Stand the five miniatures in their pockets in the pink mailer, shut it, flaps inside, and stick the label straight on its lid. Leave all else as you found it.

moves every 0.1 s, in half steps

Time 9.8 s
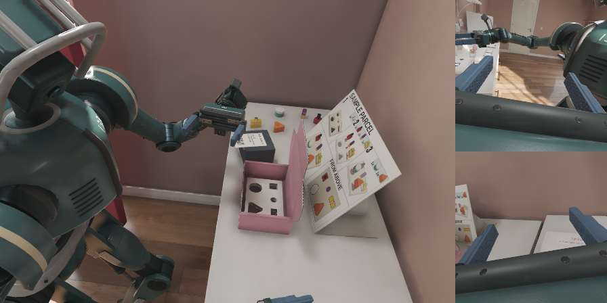C541 R542627284596517523523500403110e427627231 L493613387466490406406502534110e458667456

B501504498
B501509498
B503515495
B505520493
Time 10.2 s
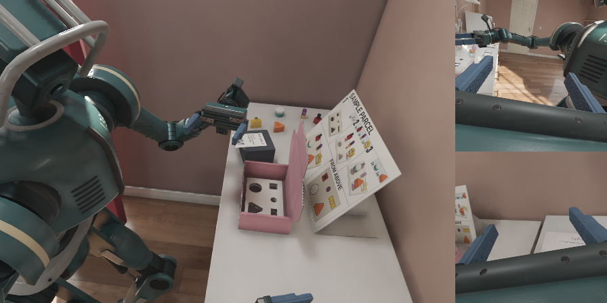C541 R541627286596517522523500403110e427627234 L494613389466490407406503534110e460667459

B507525491
B508529490
B508532489
B509534488
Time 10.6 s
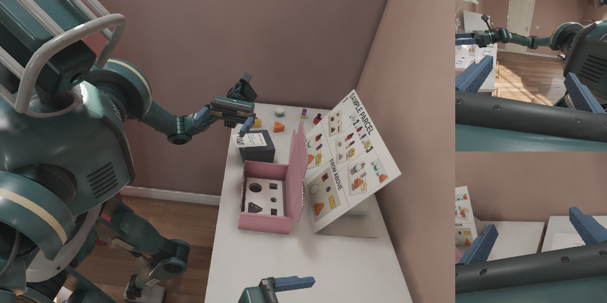C541 R544627294597517519520500402110e428627244 L500613398463490408407502537110e467667469

B509536487
B509537487
B509537487
B509536487
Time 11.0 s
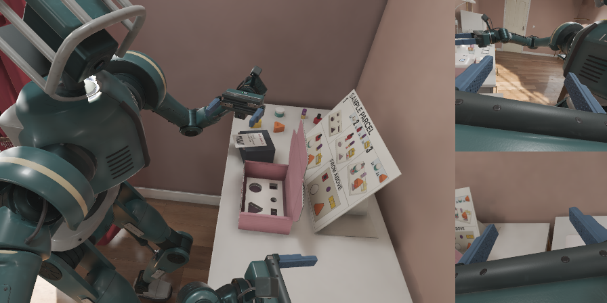C541 R547627304597517516516500401110e429627259 L506613410460490409409503540110e476667481

R500500500 B509534488
B508531489
B507528490
B506524491
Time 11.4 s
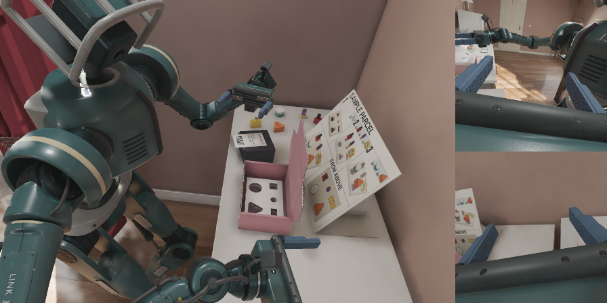C541 R550627312598517512513500401110e430627271 L513613419456490410410502543110e485667492

B505519493
B503514495
B502508497
hold
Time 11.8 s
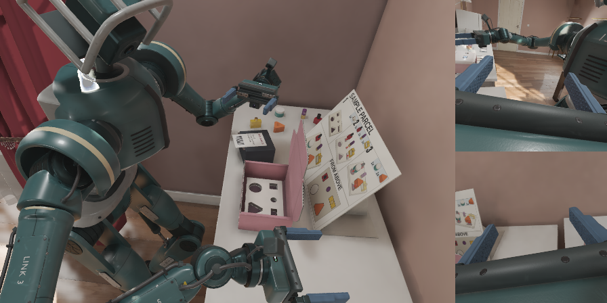C541 R551627316598517511511500401110e431627277 L516613424455490411411503545110e490667497

hold
hold
hold
hold
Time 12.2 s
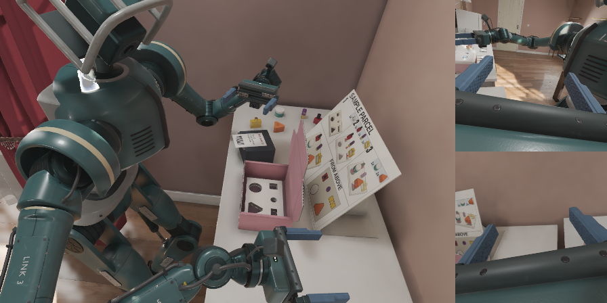C541 R551627316598517511511500401110e431627277 L516613424455490411411502545110e490667497

hold
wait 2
L504496502496496501500
L510488507490492503500e488500511
L515482514482488503500e480498523
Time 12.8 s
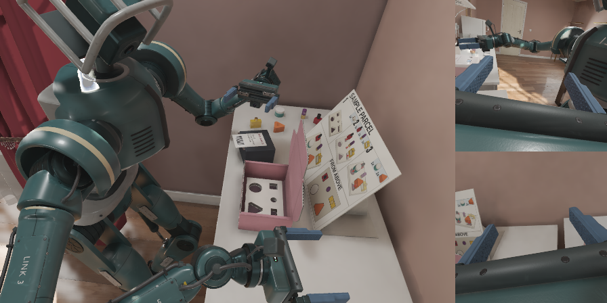C541 R551627316598517511511500401110e431627277 L518611425459486410409504541110e489667497

L522476519478482504500e473498528
L530472523473474508500e464500529
L540468530470468507500e458498534
L550466540469462508500e453494540
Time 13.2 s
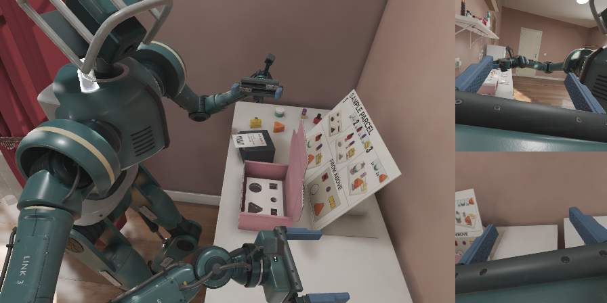C541 R551627316598517511511500401110e431627277 L525605430478466409402506521110e482667504

L559468548470454510500e450490543
L569474556471448512500e446484548
L577482562477442512500e446478548
L583492570482438516500e446472548
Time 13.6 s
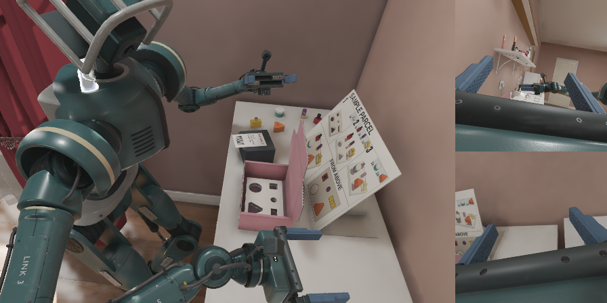C541 R551627316598517511511500401110e431627277 L540600442517450415402498482110e471663514

L586506575489436518500e448466547
L587520580496434521500e452460546
L583534580505434524500e455456544
L576548578513438528500e462454539
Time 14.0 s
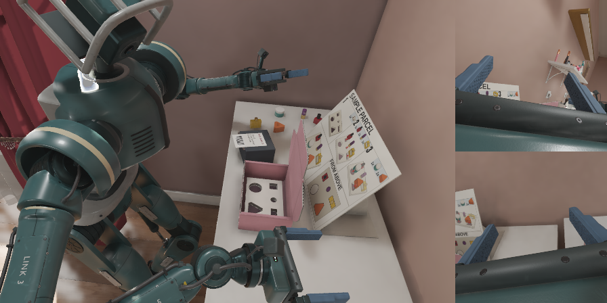C541 R551627316598517511511500401110e431627277 L558606459561456434422484439110e461655524

L566560575519442528500e468452537
L556568571523448530500
L544576565527454532500
L532574559530460533500e484454525
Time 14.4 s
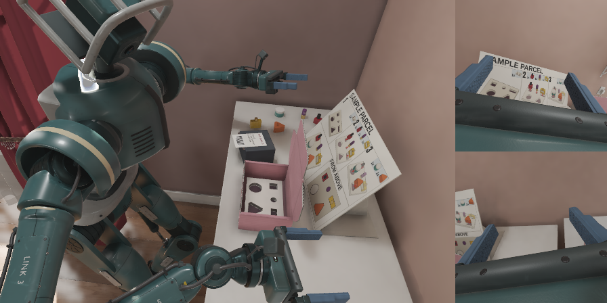C541 R551627316598517511511500401110e431628277 L568620473588482456453485413110e455645531

L521574552530466533500
L511570542528472531500e493462518
L504560535525478526500e498468514
L500550527521484522500e500476510
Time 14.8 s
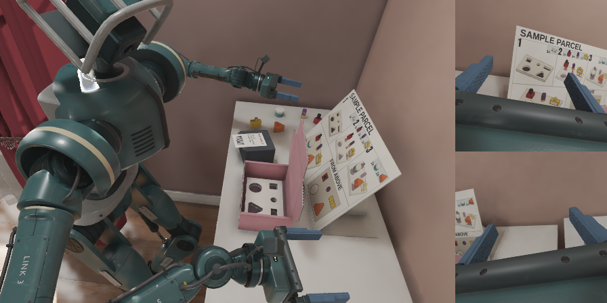C541 R551627316598517511511500401110e431627277 L570634482596509472473495404110e453637535

L498538521516490518500e500482507
L498524511511494512500e501488504
L499512506e502490503
Le501498502
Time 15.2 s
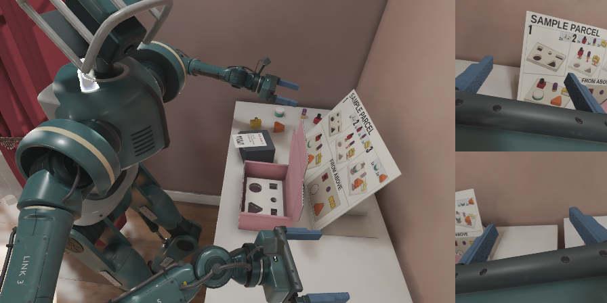C541 R551627316598517511511500401110e431627277 L570639484596517477477500403110e453634536

hold
hold
hold
L508506507498492504460
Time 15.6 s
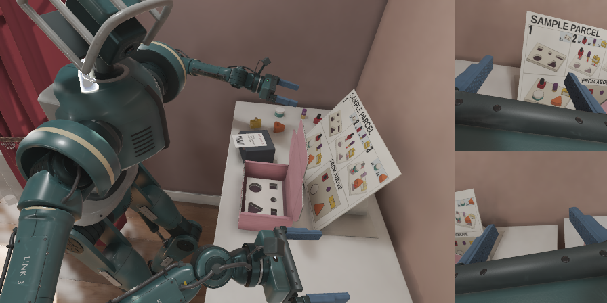C541 R551627316598517511511500401110e431628277 L570639484596517477477500403109e453634536

L518514517497486510460
L528522527495478514460
L534530532493474518460
L536532535492470519468
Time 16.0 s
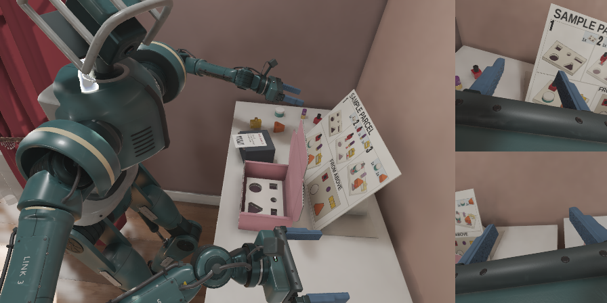C541 R551627316598517511511500401110e431628277 L576644490596527493494494400073e460634536

L538532537493468520500
L538532537493468520500e560466500
L536532538492470519500e556474495
L536532541492468519500e552504486
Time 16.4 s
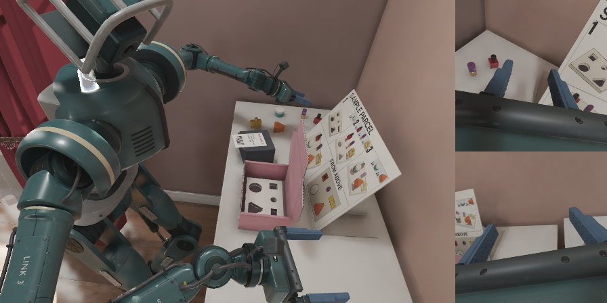C541 R551627316598517511511500401110e431627277 L583650497592539510515490402055e472628535

L533532540493468520500e546536475
L534532535493470520500e551550464
L532532533493470520500
L532532533494470519500
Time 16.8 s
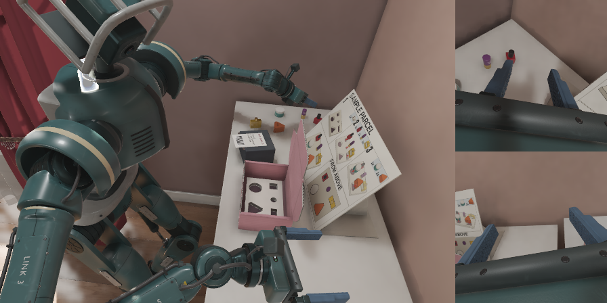C541 R551627316598517511511500401110e431628277 L591658506579554530541490410055e483636529

L532532533493470518500
L532532533492468519500
L532532533493468520500
L532532533493468520500
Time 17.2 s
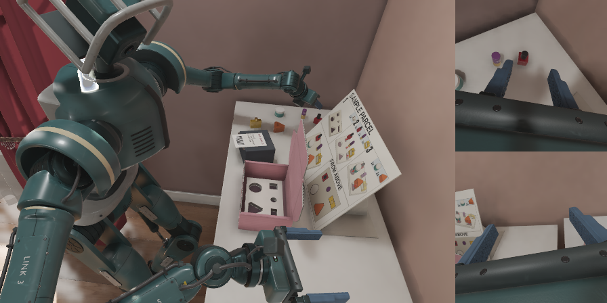C541 R551627316598517511511500401110e431628277 L598665513561566543562493422055e495643518

L531532532493470518500
L528530531493470518500
L527526530493472518500
L521520522495480514500
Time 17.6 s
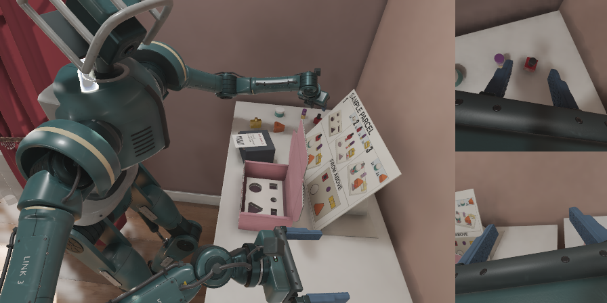C541 R551627316598517511511500401110e431628277 L604670520542575550578499437055e507642507

L514514515496486508500
L506508508498492504500
hold
hold
hold
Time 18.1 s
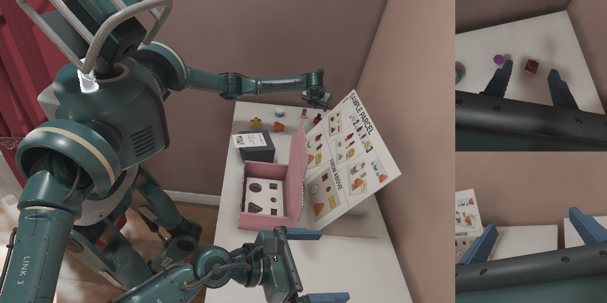C541 R551627316598517511511500401110e431628277 L606672521538577551581500441055e512641502

L506512505502506499478
L512524509502512499500
L514534512500516500500
L516534511500520500500
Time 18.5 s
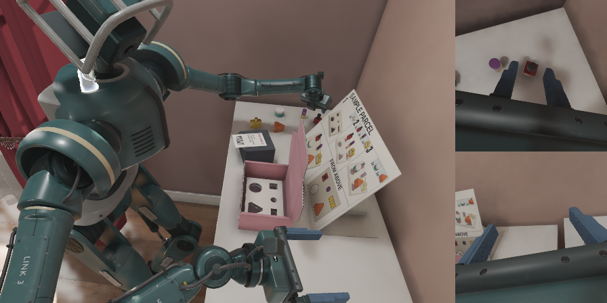C541 R551627316598517511511500401110e431627277 L608676523541577549576500435035e511641503

L517536512502520499500
L516536511502520499500
L514532509499516498500
L510524507499512498500
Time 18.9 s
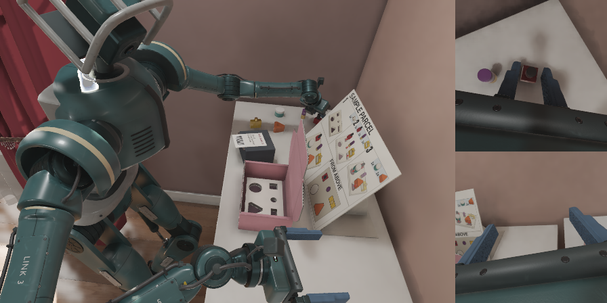C541 R551627316598517511511500401110e431627277 L611683525548576543567500425033e510643503

L507514502502508499500
hold
L500500500500500500500
L500500500500500500475
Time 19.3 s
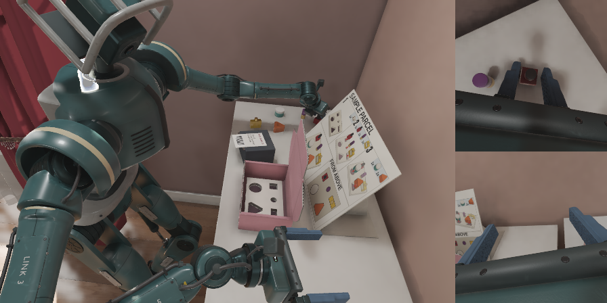C541 R551627316598517511511500401110e431627277 L612685525550576542564500423033e509643503

hold
L500500500500500500500
hold
hold
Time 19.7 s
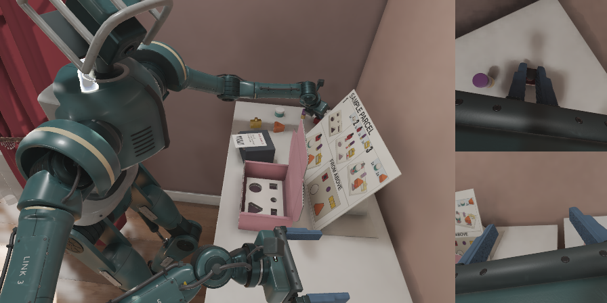C541 R551627316598517511511500401110e431627277 L612685525550576542564500423015e509643503

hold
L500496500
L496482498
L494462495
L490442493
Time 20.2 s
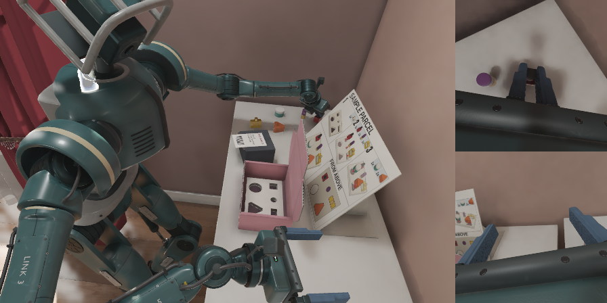C541 R551627316598517511511500401110e431628277 L611682525550576542564500423014e509642505

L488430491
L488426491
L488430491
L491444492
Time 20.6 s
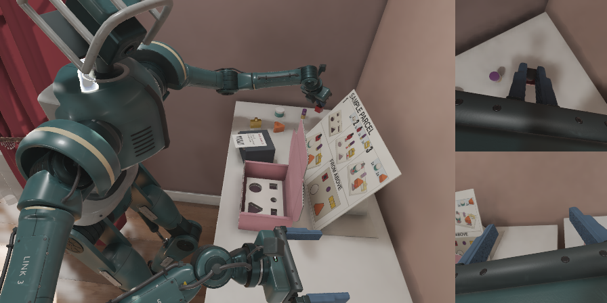C541 R551627316598517511511500401110e431628277 L609668523550576542564500423014e508639509

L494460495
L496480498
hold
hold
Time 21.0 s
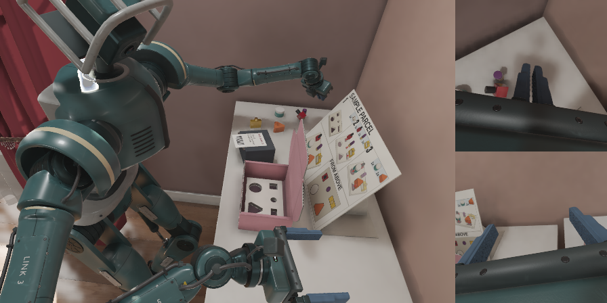C541 R551627316598517511511500401110e431628277 L608661522550576542564500423006e508637509

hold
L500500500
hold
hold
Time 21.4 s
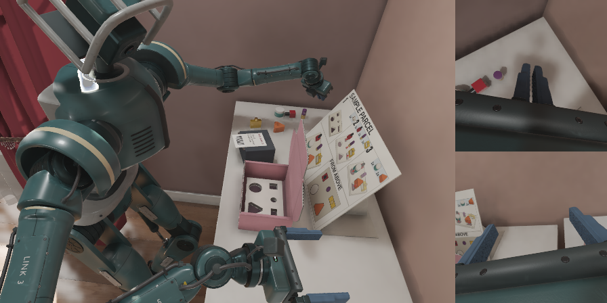C541 R551627316598517511511500401110e431628277 L608661522550576542564500423006e508637509

hold
L497502502500500500540
L482514509502500499540
L465528516504502495540
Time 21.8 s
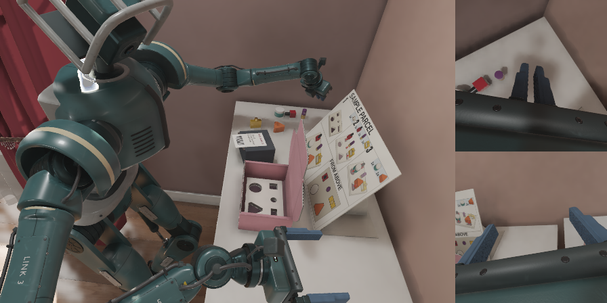C541 R551627316598517511511500401110e431627277 L606662523550576542564500423015e506638511

L448544527505502494540
L438550531505502494500
L445542526505502494500
L460530517504502495500
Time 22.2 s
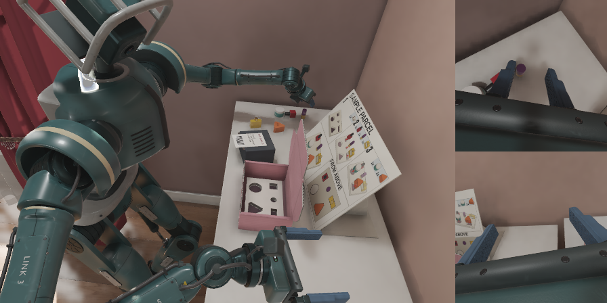C541 R551627316598517511511500401110e431627277 L595671528555571544563500422051e492640522

L480516507
L494506502
hold
hold
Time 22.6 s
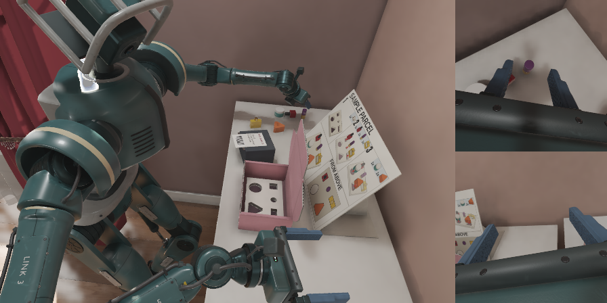C541 R551627316598517511511500401110e431627277 L592673529556571544562500422055e489639524

L508516507500500500481
L515534514
L519542516
L518542514
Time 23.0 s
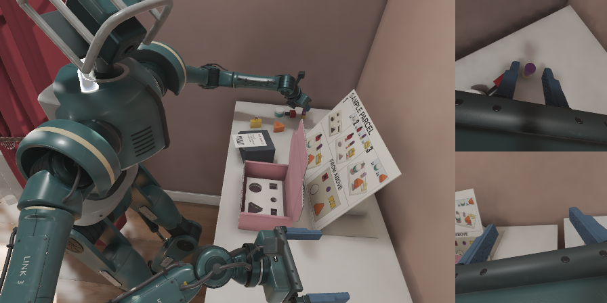C541 R551627316598517511511500401110e431627277 L595679532555571544562500422036e491641522

L515538514
L514534512
L509520508
hold
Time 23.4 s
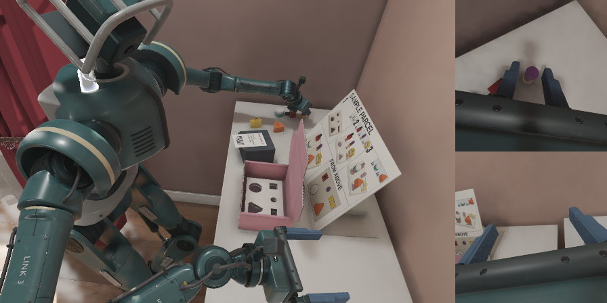C541 R551627316598517511511500401110e431627277 L597686534556571544562500422036e493644519

hold
L499498498500500500474
hold
L500500500
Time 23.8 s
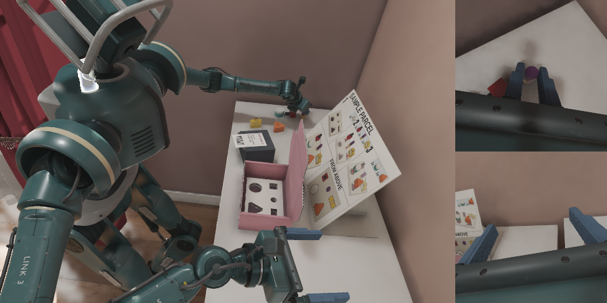C541 R551627316598517511511500401110e431628277 L597686534556571544562500422019e492644519

hold
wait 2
L500498500
L496482498
L494462495
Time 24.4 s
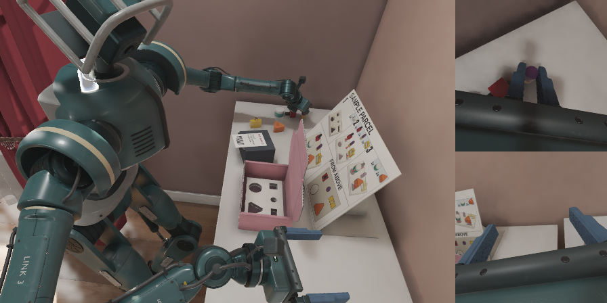C541 R551627316598517511511500401110e431628277 L597684534556571544562500422018e492643520

L490442493
L488430491
L488426491
L490430493
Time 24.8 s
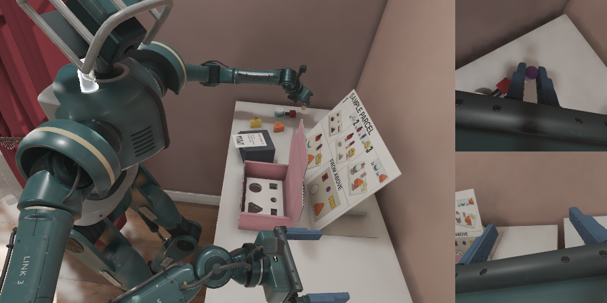C541 R551627316598517511511500401110e431628277 L595671532556570544562500422018e491638523

L492444493
L494460495
L496480498
hold
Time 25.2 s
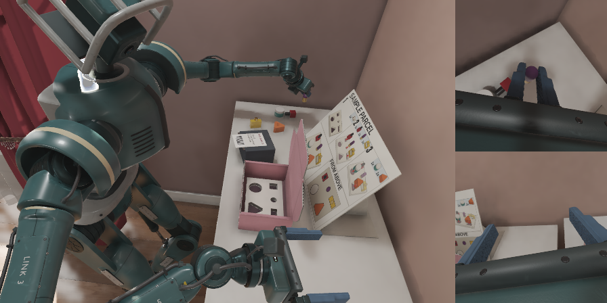C541 R551627316598517511511500401110e431628277 L593662531555571544562500422018e491635525

L500500500
hold
hold
B495495505
B488487512
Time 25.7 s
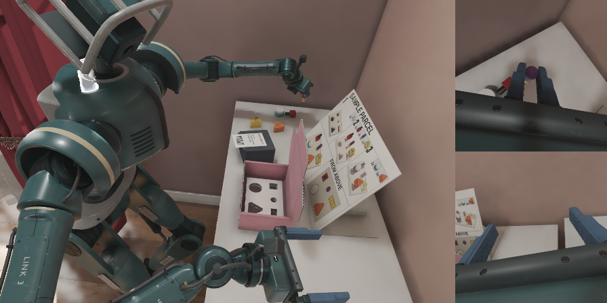C541 R551627316598518512512500401110e431627276 L591662532555571544563500422018e490635525

L499496498500500500500 B480478521
B475473526
B472470529
B473471528
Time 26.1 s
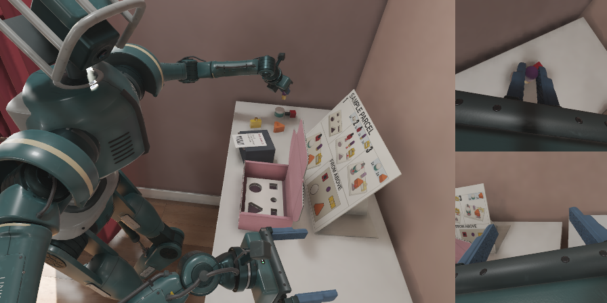C541 R545627317597517518518500402110e429628269 L572662534552571548568500427018e470635521

B478475524
B484482517
B493492508
hold
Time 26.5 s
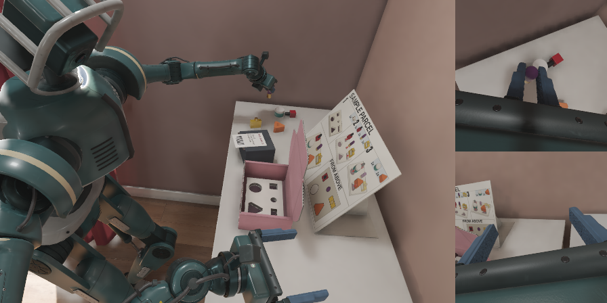C541 R541626317596517523523500403110e427628263 L556661536549571551572500430018e455635517

hold
hold
hold
hold
hold
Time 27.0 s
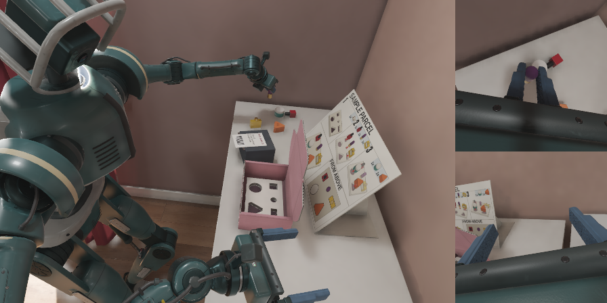C541 R542627317596517523523500403110e427627263 L556662536549571551572500430018e456635517

L498500477500504500500
L496500451500510500500
L494500425500516500500
L493500408500520500500
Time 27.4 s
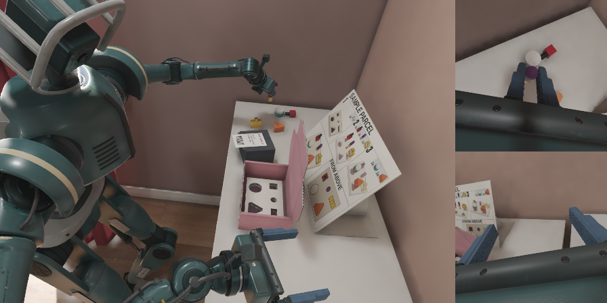C541 R542627317596517523523500403110e427628263 L556662527553571547567500426018e455635517

L494500395500522500500
L493500390500522500500
L491502392500522500500
L493500393500522500500
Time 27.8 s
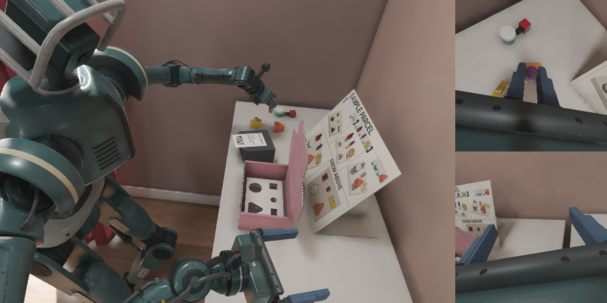C541 R542627317596517523523500403110e427628263 L554662504560570539554500416018e455638516

L493500390498522501500
L491500392498522501500e522528473
L491502392500524500500e524530469
L491502392500524500500e528528467
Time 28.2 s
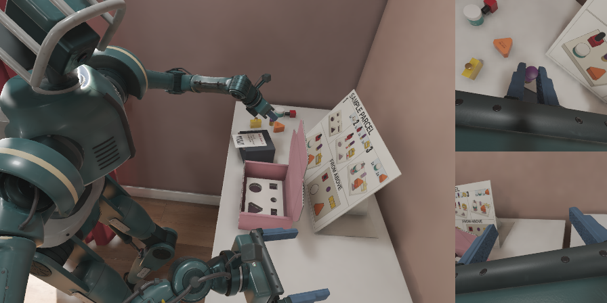C541 R542627317596517523523500403110e427627263 L552662481565571528540500408018e460643511

L491500392500522500500e531526464
L490500390500522500500e534526459
L491500392500522500500
L490500393500522500500
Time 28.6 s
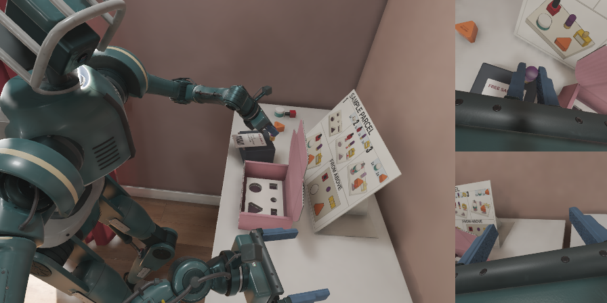C541 R542627317596517523523500403110e427628263 L550662458569571517524500403018e467649502

L490500393500522500500
L491500392500524500500
L491500392500524500500
L490500390500522500500e533520438
